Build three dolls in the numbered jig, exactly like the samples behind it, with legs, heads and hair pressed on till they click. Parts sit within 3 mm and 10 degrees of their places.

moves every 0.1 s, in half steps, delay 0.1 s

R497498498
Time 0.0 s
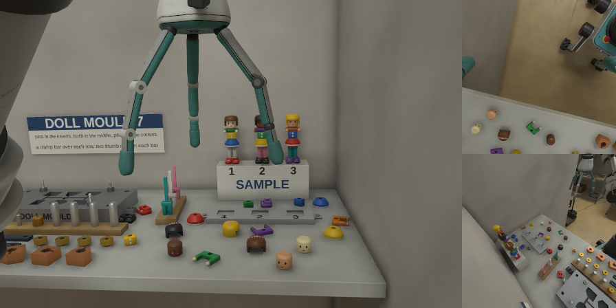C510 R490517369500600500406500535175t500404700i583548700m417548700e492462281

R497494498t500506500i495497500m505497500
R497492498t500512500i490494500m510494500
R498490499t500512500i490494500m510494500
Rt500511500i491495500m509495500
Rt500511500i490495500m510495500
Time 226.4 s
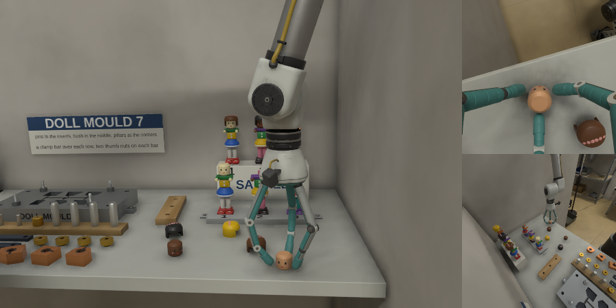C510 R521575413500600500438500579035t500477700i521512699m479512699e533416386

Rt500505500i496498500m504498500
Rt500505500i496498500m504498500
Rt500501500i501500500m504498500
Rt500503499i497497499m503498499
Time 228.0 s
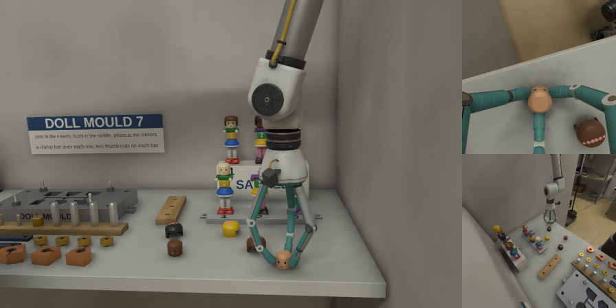C510 R521575413500600500438500579026t500482699i517511699m483510699e533416386

hold
Rt500506498i492494497
hold
hold
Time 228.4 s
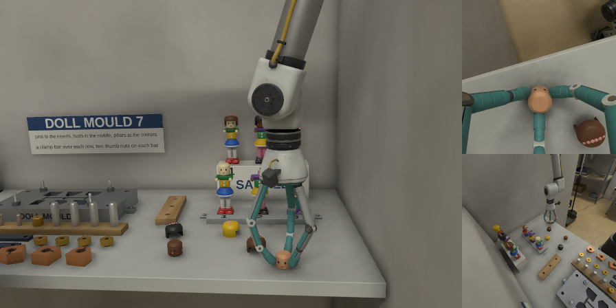C510 R521575413500600500438500579026t500482699i517511699m484510699e533416386

R500480509500496500500m508496497
R504458525500490500500
R512434554500482500500e493452508
R518420583499476498500
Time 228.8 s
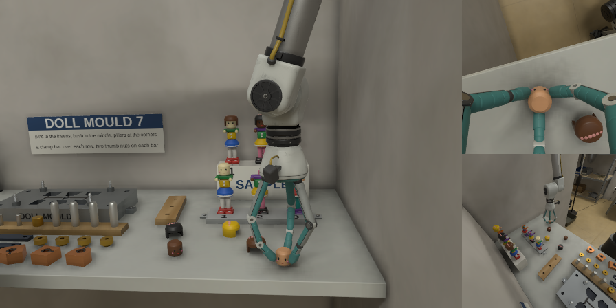C510 R522573415500600500437500577026t500482699i517510699m484510699e533413387

R523414610499470498500
R526414624499470498500
R526418633500472500500
R526420637500476500500e498498521
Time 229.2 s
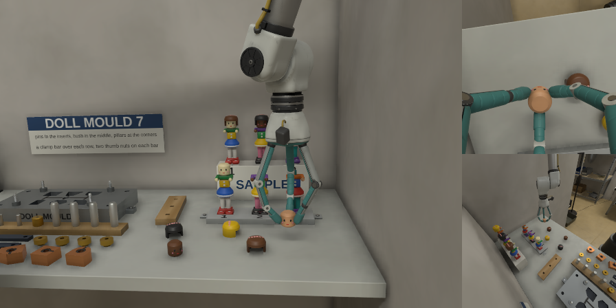C510 R527558434501600500424501565025t500482699i517510699m484510699e530403391

R528426641501484502500
R528432641
R528442638
R527456630
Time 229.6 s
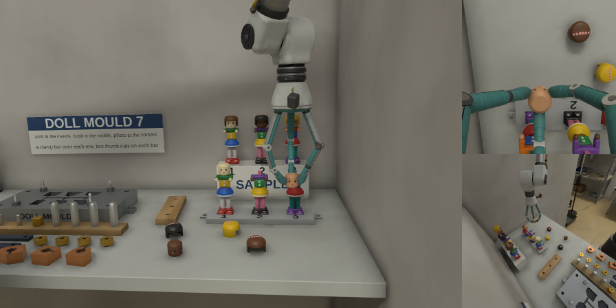C510 R531548455500600500419500558025t500482699i517510699m484510699e531405393

R522480604
R514502571t500507498i491495497m506496498
R508508537
R501506515501500497500
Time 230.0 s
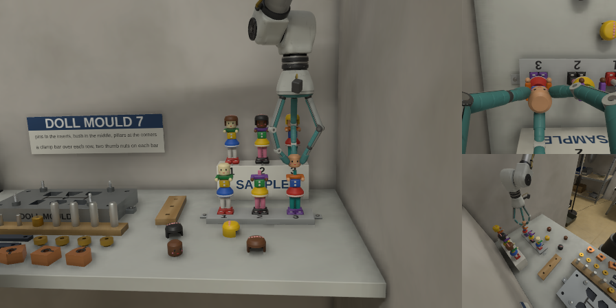C510 R535543474500600500419500558025t500482699i517510699m484510699e531414399

hold
hold
R498496496
hold
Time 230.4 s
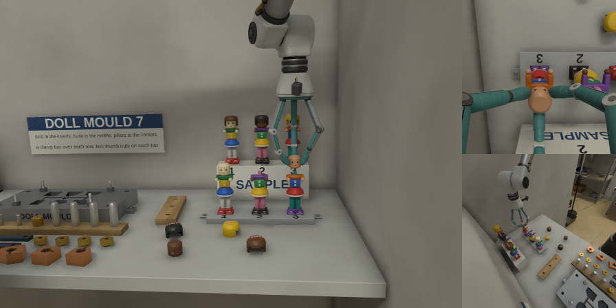C510 R536544476501600500419501558025t500482699i517511699m484510699e531416401

hold
hold
R498496496
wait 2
R499500494499498503500
R498504492497498504500
R498510492i491493497m507496498
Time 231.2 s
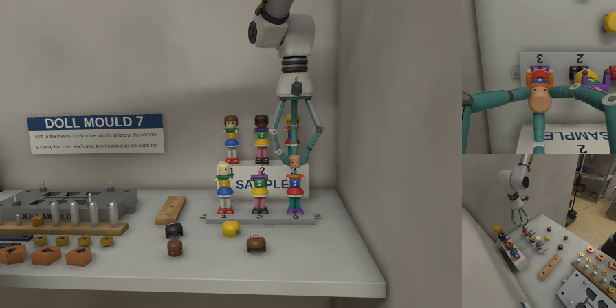C510 R536544476500600500419500558025t500482699i517511699m484510699e531416401

R497512495
R498514496
R499514498
R498510496
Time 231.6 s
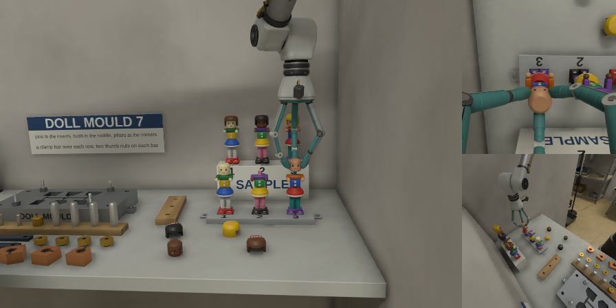C510 R536547475499600499418500558025t500482699i517511699m484510699e531418402

hold
hold
hold
R498498496t500510497i487491495m512494496
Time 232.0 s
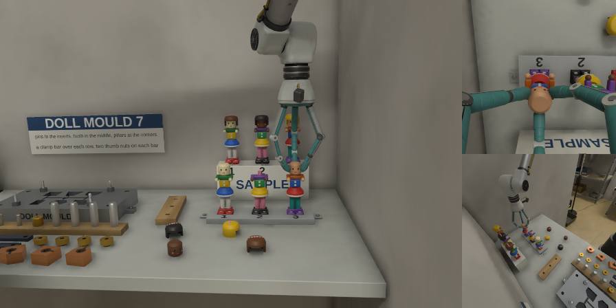C510 R536548475499600499418500558025t500482699i517511699m484510699e531418402

R499502498t500521492i472483487m526485489
R499506498t500534485i457474476m542476478
R498510496t500537483i453471472m545474474
R498516496
R498520496t500535485
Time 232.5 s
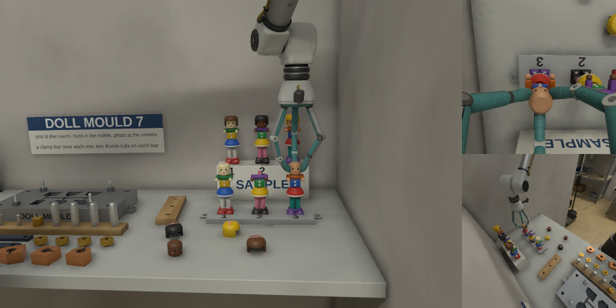C510 R536549475499600499418500558023t500485698i516511699m485510698e531419402

R498522496i454470473
R497524495i455470473
Rt500536484i455472474m544473475
hold
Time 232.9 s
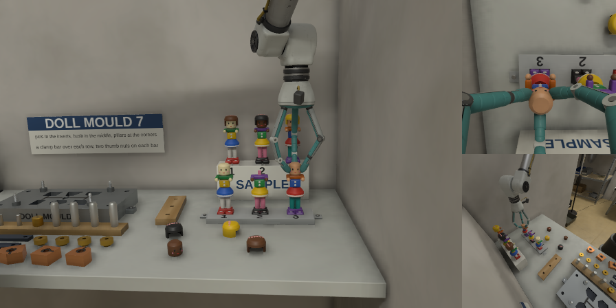C510 R536549475499600500418500558023t500484698i516511698m485510698e531420403

R496516497
R495510496
R496502497
R496498497t500528489i465478483m535479483
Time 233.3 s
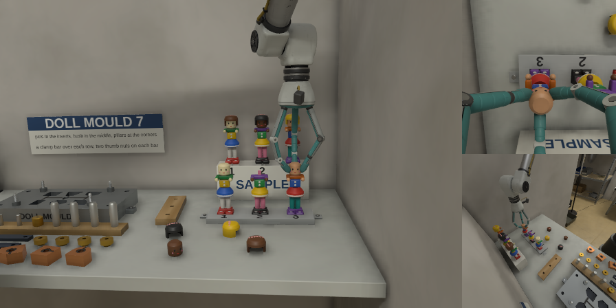C510 R536549475499600499418500558023t500485698i516511698m485510698e531419403

Rt500510497i487492496m512492496
Rt500499500i500500501m500500501
Rt500499500i501500500m499500500
Rt500499500i501501500m499501500
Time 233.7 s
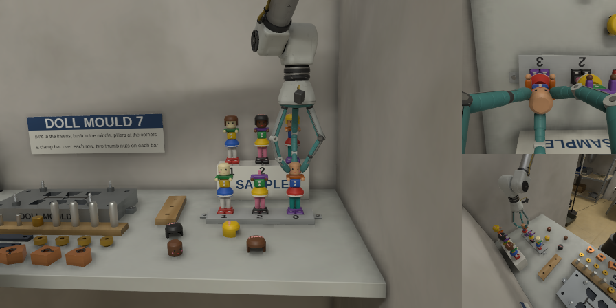C510 R536549475499600499418500558027t500482698i518513699m483511699e531419402

Rt500499499i501501499m499501499
Rt500495500i503502500m496502500
Rt500492501i505501500m495502500
R498496496i503500501m496501501
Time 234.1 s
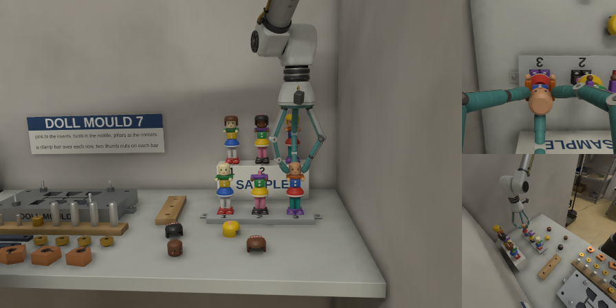C510 R536549475499600499418500558036t500477698i521514699m480513698e531419402

Rt500497501i502499501
R498496496t500499501m499500501
hold
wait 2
R498472496
